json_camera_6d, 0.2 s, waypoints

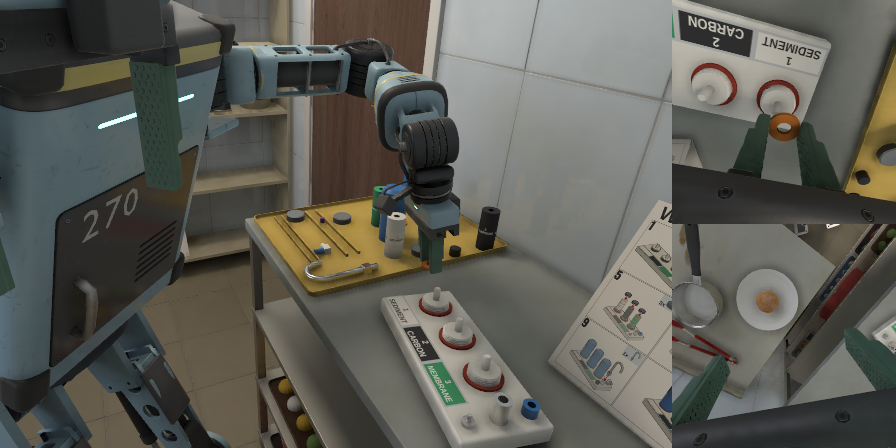R -124 -9 243, -4 90 44, 30 -41 86, 110. L 161 61 814, 10 87 48, -24 -44 86, 27. Base. Camera 536, 4 -90 -44
{"right": {"position": [-0.124, -0.009, 0.243], "rotation": [-0.954, -0.162, 0.251, 0.297, -0.414, 0.860], "gripper": 0.110}, "left": {"position": [0.161, 0.061, 0.814], "rotation": [-0.965, 0.206, -0.165, -0.242, -0.442, 0.864], "gripper": 0.027}, "base": [0.000, 0.000, 0.000]}

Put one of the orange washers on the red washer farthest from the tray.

{"right": {"position": [-0.124, -0.009, 0.243], "rotation": [-0.954, -0.163, 0.250, 0.297, -0.415, 0.860], "gripper": 0.110}, "left": {"position": [0.178, 0.083, 0.770], "rotation": [-0.966, 0.201, -0.160, -0.235, -0.443, 0.865], "gripper": 0.024}, "base": [0.000, 0.000, 0.000]}
